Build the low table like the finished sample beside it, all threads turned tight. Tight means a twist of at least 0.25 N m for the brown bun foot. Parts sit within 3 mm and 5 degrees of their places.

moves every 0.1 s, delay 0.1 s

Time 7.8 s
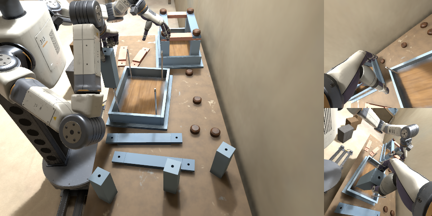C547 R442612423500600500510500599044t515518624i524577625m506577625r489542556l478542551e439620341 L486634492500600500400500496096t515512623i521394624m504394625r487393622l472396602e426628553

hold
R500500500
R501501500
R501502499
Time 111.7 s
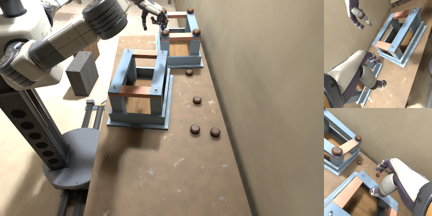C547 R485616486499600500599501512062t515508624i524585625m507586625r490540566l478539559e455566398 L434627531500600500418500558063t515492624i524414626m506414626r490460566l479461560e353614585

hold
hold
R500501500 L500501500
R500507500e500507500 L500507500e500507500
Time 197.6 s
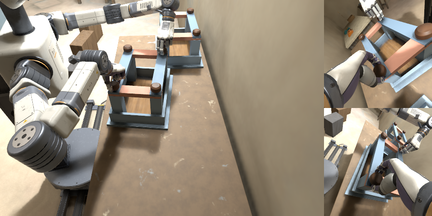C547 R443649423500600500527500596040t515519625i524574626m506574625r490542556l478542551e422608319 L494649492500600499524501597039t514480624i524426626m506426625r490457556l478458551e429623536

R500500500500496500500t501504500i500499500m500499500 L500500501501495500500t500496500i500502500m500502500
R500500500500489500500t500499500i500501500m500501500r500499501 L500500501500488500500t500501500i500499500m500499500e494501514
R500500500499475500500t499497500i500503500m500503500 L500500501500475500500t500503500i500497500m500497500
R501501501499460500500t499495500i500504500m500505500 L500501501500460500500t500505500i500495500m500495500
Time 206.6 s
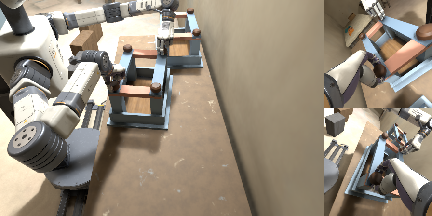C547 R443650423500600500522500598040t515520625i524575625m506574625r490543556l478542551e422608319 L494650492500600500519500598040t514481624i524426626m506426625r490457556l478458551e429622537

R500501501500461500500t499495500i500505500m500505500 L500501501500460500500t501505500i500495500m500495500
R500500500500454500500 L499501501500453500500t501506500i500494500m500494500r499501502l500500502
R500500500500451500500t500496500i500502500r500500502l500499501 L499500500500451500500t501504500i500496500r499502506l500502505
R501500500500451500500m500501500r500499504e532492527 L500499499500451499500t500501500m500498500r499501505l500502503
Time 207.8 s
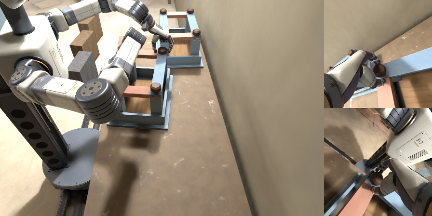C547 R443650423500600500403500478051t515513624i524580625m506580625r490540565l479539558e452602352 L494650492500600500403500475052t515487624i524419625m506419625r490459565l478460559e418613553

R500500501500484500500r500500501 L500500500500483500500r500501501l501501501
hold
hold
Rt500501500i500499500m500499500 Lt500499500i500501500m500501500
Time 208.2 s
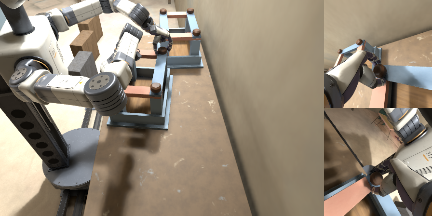C547 R443650424500600500411500455051t515513624i524580625m506580625r490540566l479539560e456602359 L494650492500600500412500453052t515487624i524419625m506419625r490460566l479461560e422611547

Rt500512500i500488500m500488500 L500500499t500488500i500512500m500512500
Rt501505500i500498500m500498500r500500499l500501499
R500500499500502499500i500497500m500497500r499500500l500501500 L500500500500502500500t500498500i499501500m500501500
R500500500500504499500t500501499i499498499m500498499 L500500500500505500500t500495499i499500499m500500499r500500499l500499499
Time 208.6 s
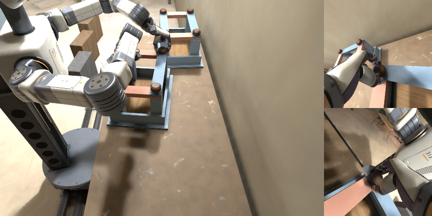C547 R443650424500600500410500456042t515519625i524576626m506576626r490540566l479539559e456602359 L494650491500600500412500453040t515481625i525426626m506426626r490460566l479461560e423611547

R500500500500510500500t500506499i499495499m500495499r500500499l501500500e496497493 L499500500500510500500t501490498i499502499m500502498r500500497l500500497
R500500500500518500500t501511498i499493499m500493498r500500497l501500497 L500500500500517500500i499504499m500504498l501500497
R500500500500531500500t501512498i499493499 L500500501500530500500t500489498i500507499m500506499r500500497l501500497
R500500500500541500500t502511498r500500497e483503469 L500500501500542500500t499489498r500500497l501499497e484507524
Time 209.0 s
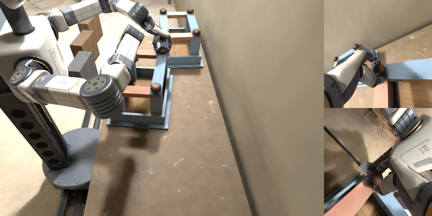C547 R443650423501600500403500475039t514520624i524574625m506575625r490540564l479539558e454602356 L494650491500600500404500472040t516480624i523425625m506425625r490460563l479461557e421612550

R500500500500547500500m500494499r500500497l501500498 L500500501500548500500
R500500500500548500500l501500498e475503462 L500500501500548500500r500500497l500500498
R501500500501548500500r500500497l500500498 L500500501499548500500r500499497l500500498
R500500500501547500500r500501497l500500498e469504464 L500500501499548500500
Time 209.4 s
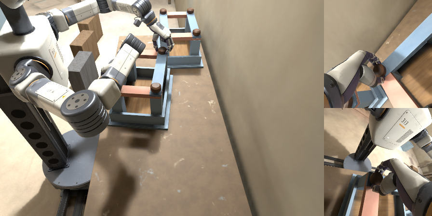C547 R443650423500600499409501542039t515520624i524574625m506575625r490540561l479540555e446603341 L494650491500600501408499539039t516480624i524426625m506425625r490460560l479460554e414616558

R500500500500548500500 L501500501499549500500t499489498r500499498l500499498
R500500500500548500500r500501497l500501498 L501500500500548500500
R501500500500548500500 L501500500500548500500r499499498
R500500499501547500500e469504477 L501500500500548500500
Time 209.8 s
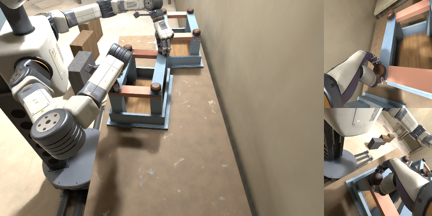C547 R443650423500600499459501591039t515520624i524574625m506574625r490541558l479540553e432606327 L494650492500600501456500590039t516480624i524426625m506425625r490459558l479460552e417622555

R500500500500547500500r500501499l500501499 L501500500500548501500l500499499
R500500500500545500500 L500500500500545501500
R501500500501529500500 L500500499500530501500t498489498r500498499
R501500500501511500500r500501499l500501499
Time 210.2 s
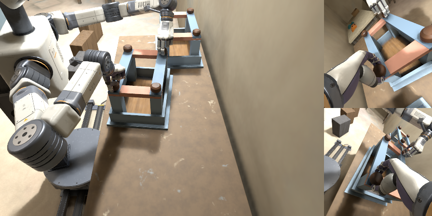C547 R443650423500600500523500597039t515520624i524574625m506574625r490542557l478541552e422607320 L494650492500600500520500598039t516480624i524426625m506426625r490458556l478459551e427622540

hold
L500500500
Rt500509499i499495500m500496499 Lt500491499i499504500m500504499
R500500500500495500500t500503500i500498500m500499500 L500500500500495500500t500497500i500502500m500502500
R500500500500488500500t500499500i500501500m500501500 L500500500500488500500t500501500i500499500m500499500
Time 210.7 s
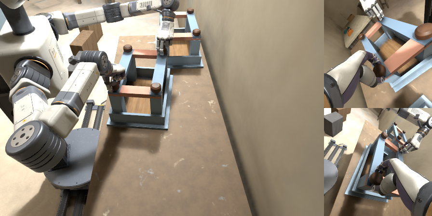C547 R443650423500600500527500596039t515520624i524574625m506574625r490542556l478542551e421607319 L494650492500600500524500597039t515480624i524426625m506426625r490457556l478459551e429621537

R501500500499474500500t500497500i500503500m500503500 L501500500500474500500t500503500i500497500m500497500e486503527
R501501500499459500500t500495500i500505500m500505500e519501511 L500500500500459500500t501505500i500495500m500495500
R500501500500452500500t499495500i500505500m500505500r500499502l501498502 L499501501500452500500t501505500i500494500m500495500r500501502l500501503
R500500500500450500500r500498506l500499503 L499501501500450500500r500502506
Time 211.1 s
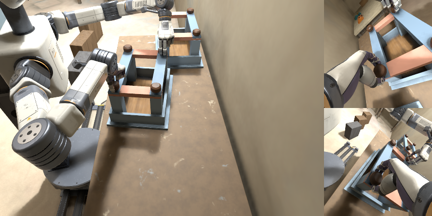C547 R443650423500600499490501600045t516517624i524577625m506577625r490542556l478542551e425607321 L494650492500600501487499599045t515483625i524423625m506423626r490457556l478459551e423623547

R501499500500451500500r500500505l500499504 L500500499499451500500i499498500r500502504l501502506e478490526
R500500500500452500500r500499504l500499503e533494532 L500499499499452499500r500502507
R500500501500453500500l501497504 L499499500500453500500l500500503
R500500501500453500500r500500502l501498503e530493536 L499499499499453500500r500501505l500500502
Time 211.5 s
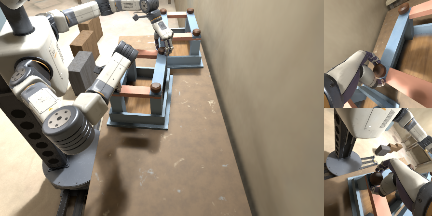C547 R443650423500600500426500568052t515514624i524581625m506581625r490541561l478541555e439606333 L494650492500600501424499566052t515487625i524419625m506419626r490459561l479461556e414619558

R501501500500453500500r500500502l501499503 L500501499499452500500r500500502l500500502
R501501500500452500500e524492538 L501500499500451500500
R500501500500451500500r500500502e521490539 L501500499500450500500
R500500500500451500500r500500502l500500501 L500500499500451500500
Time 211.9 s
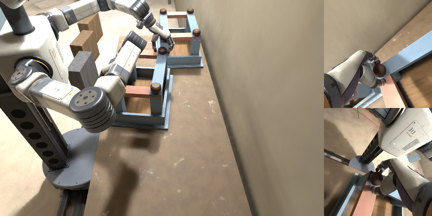C547 R443650423500600500400500504052t515513624i524581625m506581625r490541564l479538558e450604348 L494650492500600500400500501053t515487625i523419625m506419626r490460566l478461559e416612556

R500500501500465500500 L500499500500464500500
R500500501499485500500
R500500500 L500500500
hold
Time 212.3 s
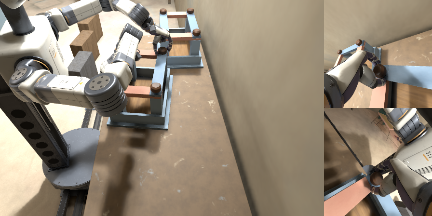C547 R443650424500600500411500455052t515513624i524581625m506581625r490541565l479538559e456603359 L494650491501600500412500453053t515487625i523419625m506419626r490460566l478461559e422609547

Rt500502500i499497500m500497500 Lt500498500i500502500m500503500
Rt500512500i499488500m500488500 Lt500488500i500512500m500512500
Rt500505500i499498500m500498500l500501500
R500500500500502500500t500501500i500499500m500498500 L499500500500501500500t500498500i500501500m500501500
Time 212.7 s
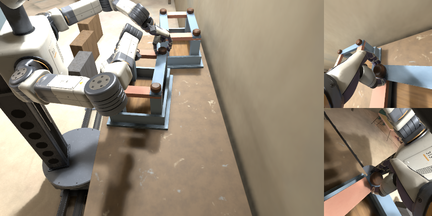C547 R443650423500600499411499455046t515516624i524577626m506577626r490541566l479538559e456603359 L494650491500600500412500453047t515485625i523422626m506423626r490460566l478461559e422609547

R500500500501503499500t500501500i500498500m500498499e498497498 L499500500500503500500t500496499i500500499m500501498r500500499l501500499
R500500500500508500500t501506499i500494499m500494499r500500499l500500499e496495493 L499500500500508500500t500491498i499502499m500503498r500500497l501500497
R500499500500515500500t501511498i500492499m500492498r500500497l501500497 L500500500500514500500t500490498i499505499m500505498
R500499500500527500500t501511498 L500500500500526500500t500489498i499507499m500508498r500500497
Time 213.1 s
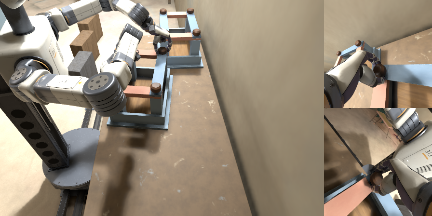C547 R443650423500600500408500461041t515519624i524575626m506575626r490541565l478539559e455602358 L494650491500600500409500458040t516480624i524425625m506425625r490460565l479461558e421609548

R500500500500539500500i499494499m500493498r500500497 L500500500500539500500t499490498r500500497l501500498
R500500500500545500500r499500497l501500498e480503465 L500500500500546500500l501499498
R500499500500547500500l500500498 L500500500500548500500i500506499r500500497l500499498
R500499500501548500500r500500497l500500498e472503462 L500500501499549500500r500500497l500500498
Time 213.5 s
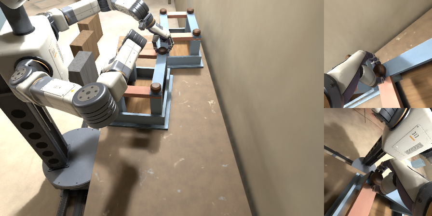C547 R443650423500600499401500511039t515520624i524574625m506575625r490541562l479539556e449603347 L494650491500600501400500508039t516480624i523426625m506426625r490460561l479460555e416613556

R500500500501549500500r500501497l500500498 L500500501499549500500
R500500500500548500500 L500500501500548500500r500499497l500499498
R501500500500548500500r500501497l500501498e467505468 L500500501500548500500
R501499500500548500500 L500500500500549500500
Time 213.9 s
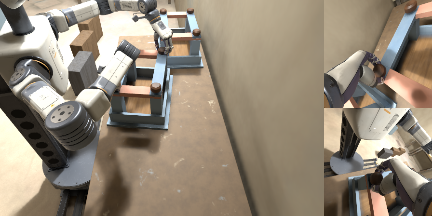C547 R443650423500600500432500573039t515520624i524574625m506575625r490541559l479539553e437605331 L494650492500600501430499571039t516480624i524426625m506426625r490460558l479460553e415620558

R500499500500548500500 L500500500500548500500t498490498m500506499r500499499l500499499
R500500500500548500500r500501499l500501499 L501500500500548500500t497491498
R500500500500546500500 L501500500500547500500r499499499
R500499500501534500500e487498493 L500500500500535500500t498489498r499498499e519489466
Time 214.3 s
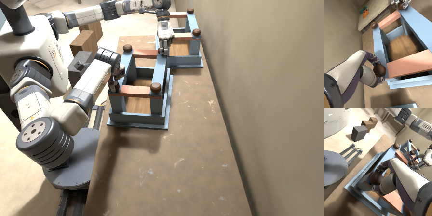C547 R443650423500600500497500600039t516520624i524574625m506574625r490542557l478541552e425608321 L494650492500600500493500600039t517480624i524426625m506426625r490459557l478458551e424623546

R501499500501516500500 L500500500500517500500
Lt497488498
hold
Rr499501499 Li500504500
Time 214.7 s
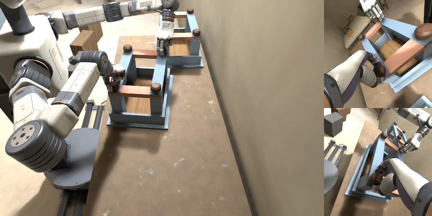C547 R443650423500600501527500596039t515519624i524573625m506574625r490542556l478541551e421607319 L494650492500600499525501597039t516481624i524427625m506427625r490457556l478458551e429620537

R500499500500497500500t500505499i500498499m500497499 L500500500501496499500t499495500i500502500m500502500
R500499500500491500500t500499500i500501500m500501500r500499500 L500500500500491500500t500501500i500499500m500499500
R501500500499478500500t500497500i500502500m500502500r501499500 L500500501500479500500t500502500i500498500m500498500
R501500500499464500500t499496500i500504500m500505500 L501500501500464500500t501504500i500495500m500496500
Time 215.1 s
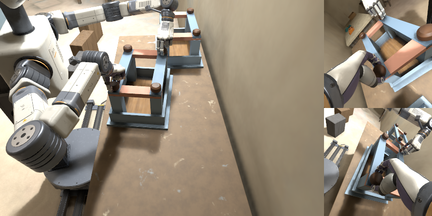C547 R443650423500600501521500598040t516519624i524574625m506574625r490543556l478541551e422607319 L494650491500600500518500598040t516481625i524427625m506426626r490457556l478458551e428621539

R500500500500455500500t499495500i500506500m500506500r500499502l500499501 L500500501500455500500t500505500i500494500m500494500r500502502l500501502e475502540
R500500500500452500500i500505500m500504500r500499506l500499503 L499500501500452500500i499494500r500501504
R500500500500452500500i500503500e531492526 L499500500500451500500t499502500i500497500m500497500r501503505l501502505
R500501500500452500500l501499506 L500500499499452499500r500501506l500501503
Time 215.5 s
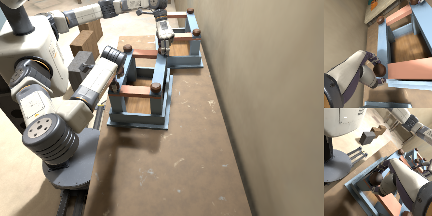C547 R443650423500600499462500592051t515514624i524580625m506580625r491541558l478540552e430607325 L494650492499600501459499591051t516486624i524420625m506420626r490459558l478459553e419621554

R500501500500452500500r499500502l501499504e532493533 L500500499499453499500r500500504
R501500501500453500500r499500502l500500503 L500500499499453500500r500500504l501502503
R501500501500452500500l500500502e529493538 L500499499500452500500r500500502l501501503
R500501500500452500500r500500502 L500500499500451500500r500500502l501501503
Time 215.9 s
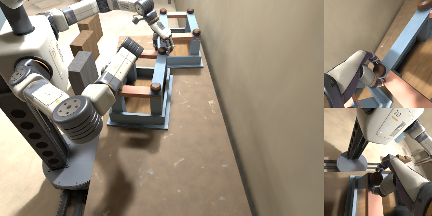C547 R443650423500600500411500545052t515513624i524581625m506580625r490541563l479539557e444604339 L494650492500600500410500543052t515487624i524419625m506419626r490459563l478460556e413615559

R500500500500452500500r500500502e523495539 L500500499500451500500
R500500500500451500500l501500501 L501499499500450500500r500500501l500500501
R500500500500458500500r500500502 L501500500500457500500
R500501500500477500500e507498517 L500500500500476500500
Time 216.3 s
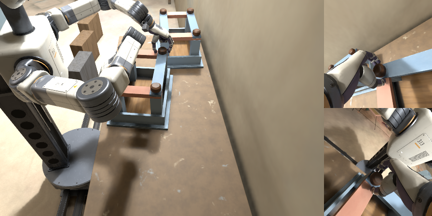C547 R443650423500600500403500474053t515513624i524581625m506580625r490541565l478539559e454602355 L494650491500600500404500473052t515487624i524419625m506419626r490460566l479461559e419609551

hold
hold
hold
R501500500t500510500i500490500m500490500 Lt500490500i500510500m500510500
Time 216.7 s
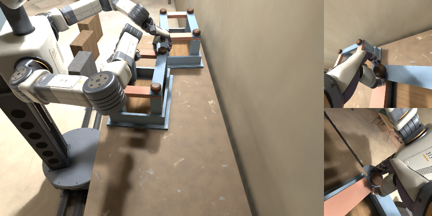C547 R443650423500600500411500455053t515513624i524581625m506580625r490541566l479539560e455601359 L494650492500600500412500453052t515487624i524419625m506419626r490460566l479461559e422608547

Rt500512500i500488500m500488500 Lt500488500i500512500m500512500
R500500500500502500500t500501500i500498500m500498500 L500500500500502500500t500499500i500502500m500502500
R500500500500504500500t500503500i499500500m500499499r500500499l500500499 L500500500500504500500t500497499i499501499m500501498r500500499l500500499
R501500501500510500500t501508498i499498499m500498498r500500497l500500497 L500500500500510500500t500492498i499502499m500503498r500500497l501499498
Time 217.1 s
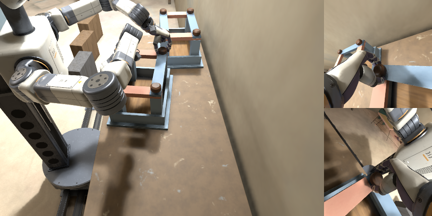C547 R443650423500600500410500456041t515518625i524574626m506574626r490541566l479539560e455601358 L494650492500600500411500454040t515481625i525425626m506426626r490460566l479461559e422608547

R501500500500518500500t501511498i499496499m500495498 L500500500500518500500t500489498i499505499m500505498l501499497
R500500500500530500500r500500497e489500478 L500500500500530500500r500500497e487504519
R499500500500542500500t501510498i499493499m500492498r500500497l501501498 L500499501500541500500t499489498i499506499m500506499r500500497l501500498
R500499500500547500500l501501498 L500499501500547500500t497490498l500500498
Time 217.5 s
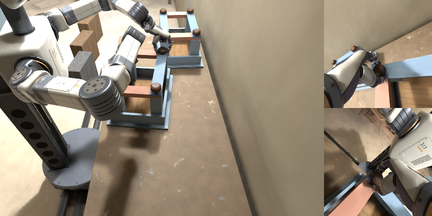C547 R443650423500600500402500482040t515521624i524575625m507575625r490541563l479539557e453602353 L494650491500600500402500480039t518480624i524426625m506425625r490460563l479460557e419610552

R500499500500547500500m499493499r500500497l501501498e475503463 L500500501500548500500t495490498r500500497l500500498
R500499500500548500500r500500497l500500498 L500499502499548500500l500500498
R500499500500548500500 L500499502499549500500t493490498i500505500r500499497l500499498
R500500500500548500500r500501497l500500498e468504467 L501500502499549500500
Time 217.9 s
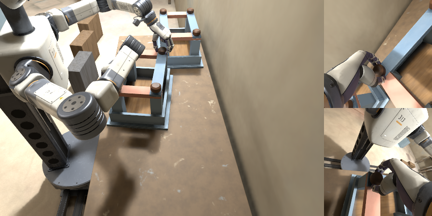C547 R443650423500600499413500550039t515520624i524574625m506575625r490541560l479540554e443604337 L494650491499600501411499546039t518479624i523426625m505425625r490460560l479460554e414616559

R500499500500548500500 L501500501499549500500
R501499500500548500500 L501500500499549500500i500506499r500499498l500499498
R501499500501548500500i499495499r500501498l500501498 L500501499500549500500
R500500500501546500500e475502484 L500500500500547500500
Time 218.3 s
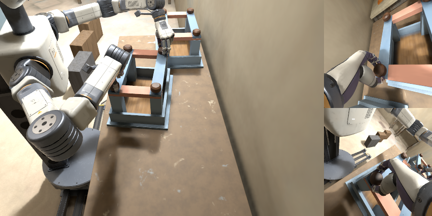C547 R443650423500600499468501595039t514520624i524574625m506574625r490541557l479540552e429606324 L494650492500600500464500593039t516479624i524425626m505425625r490459558l479459552e419622553

R499500500500544500500 L500500500500545500500r499499499
R498499500500530500500t506510499m500496499r499501499 L499500500500531500500
R498500501500512500500
R498500501t510511499i499494499
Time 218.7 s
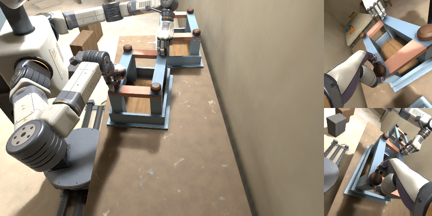C547 R443650423500600501525499597038t510520623i524574625m506573625r490542556l478541551e421607319 L494650492500600500522501597039t517480624i524426625m505426625r490458556l478459551e428621538

hold
Rt509509499i499496499m500498499 Lt496492498i500504499m501504499
R498500500499495501500t503503500i500498500m500499500e502499501 L500500500500495499500t498497500i500501500m500502500e497498506
R498500500499488501500t499499500i500501500m500501500 L500500500500488499500t500501500i500499500m500499500
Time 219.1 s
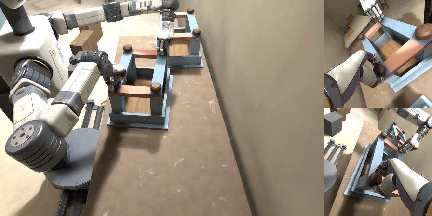C547 R443650423500600501526499597039t510520624i524574625m506572625r490543556l478541551e421607319 L494650492499600500523500597039t517480624i524426625m506426625r490458556l478458551e429620537

R498501500499474500500t499497500i500503500m500503500e510505505 L500500500501474500500t500503500i500496500m500497500
R499501500499460500500t499495500i500505500m500505500e520509510 L500500500500460500500t500504500i500495500m500495500
R500501500500453501500t502494500i500506500m500507500r500499502l500499501 L500500501500453500500t500505500i500495500m500494500r500502503l501502502
R501500501500450501500t504496500i500503500m501505500r500498506l500498505 L500500501500451500500t499504500m500496500r500502506l501502505
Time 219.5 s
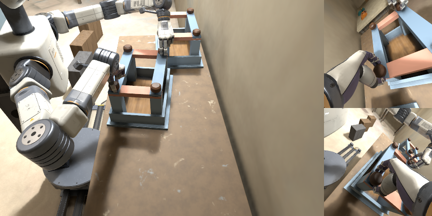C547 R443650423500600500483500598046t510516624i524578625m506577625r490543556l478541551e425609321 L494650492500600501479499598047t517484624i524422625m506422625r490458556l478459551e423621547

R501500500500450500500t504498500r500499505l500499504 L500500500500451499500r500502506l500501504e477488527
R500500500500452500500t503500500r500501505l501499506e533495532 L499500499499452499500t499501500r500500503l500501503
R500500500500461500500r500499504 L499499499499460499500t499500500r500500502l500500502
R500500501500479500500r500499505l501499504 L500498499499479499500r500500502
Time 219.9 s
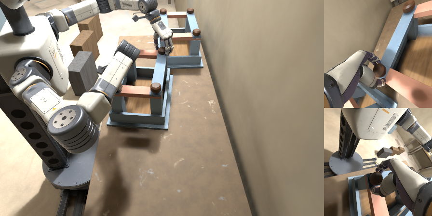C547 R443650423500600500422500563052t514513624i524580625m507581625r490542562l478540556e439608332 L494650492500600501421500561052t516487624i524420625m506419625r490460562l478461556e414617559

R500501500500494500500 L500500500499494500500l501500502
Rt501500500 Lr500500502
Lr500500502l500500502
Rt501511500i500489500m500489500 Lt500489500i500511500m501511500r500500502l500500502
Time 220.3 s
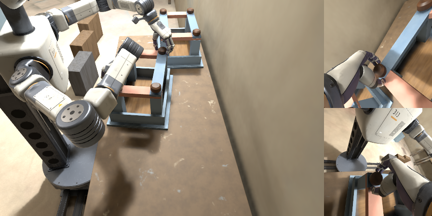C547 R443650423500600500416500554052t515513624i524580625m507581625r490540566l479539559e443608336 L494650492500600500414500551052t515487624i524420625m506419625r490460564l479461558e413615560

Rt500512500i500488500m500488500 Lt500488500i500512500m501512500
R500500499500501500500t500508500i500492500m500492500 L500501499500501501500t500492500i500508500m500508500
Rt501506499i499498499m500499499r500500499 Lt500494498i499502499m500502498r500500499l501500500
R501500499500503500500t502520495i498492498m499493497r500500497l500501498 L499501500500503500500t501480495i498508498m499508497r500500497l501500497
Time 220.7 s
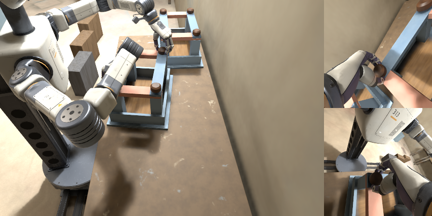C547 R443650423500600500416500554040t515519625i524574626m507574626r490540566l479539559e442608336 L494650492500600500415500552040t515481625i525426626m506426626r490460566l478461560e413615559

R501500499500506500500t504533490i498485496m499487494l501500497 L500501500500506500500t503467489i498515496m499514494
R500500500500513500500i498484496m499485494r500500497l501501497 L500500500500512500500i498516496m500515495r500500497
R500500500500522500500t505533489i498480495m500482494r500500497l501501498e485499485 L500500500500522500500t502466489i498519496m500517495r500500497l501500497
R500500500500529500500t507534489l501501498 L500500500500529500500
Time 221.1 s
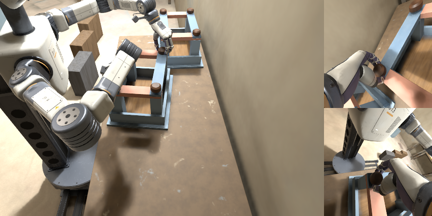C547 R443650423500600500424500565037t512521624i524574625m506574625r490540563l479540556e441608334 L494650492500600500422500563037t518478624i524426625m505426625r490460563l479461557e413616559

R500500500500532500500r500500497l500500498 L500500499500533500500t498467489r500500497
R500499500500527500500i497482496l500500498 L499500499500528500500i499519495r500499497l500500498
R501500500500515500500t511535488m498482494r500501497l500500498 L499500499500515500500t495467489l500500498
hold
